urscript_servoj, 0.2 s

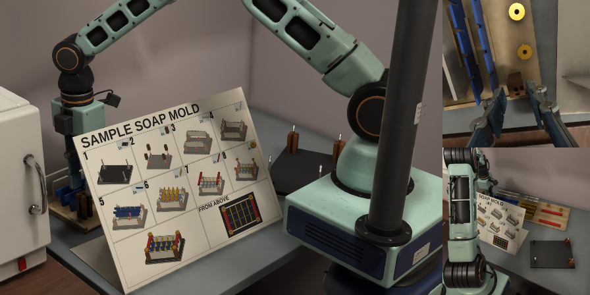R joints -24 48 6 80 -6 52 114, 547 274 94, 0 0 -100, -99 -15 0, 33. Torso joints 426. Base. Camera -543 996 796, 62 -65 -43, -71 -70 3
servoj([-0.4179, 0.8453, 0.1131, 1.4029, -0.1131, 0.9019, 1.9841])
rq_move(195)
set_torso([0.426])
set_base([0.000, 0.000, 0.0000])

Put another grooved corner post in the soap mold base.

servoj([-0.4210, 0.8789, 0.1071, 1.4040, -0.1137, 0.8668, 1.9840])
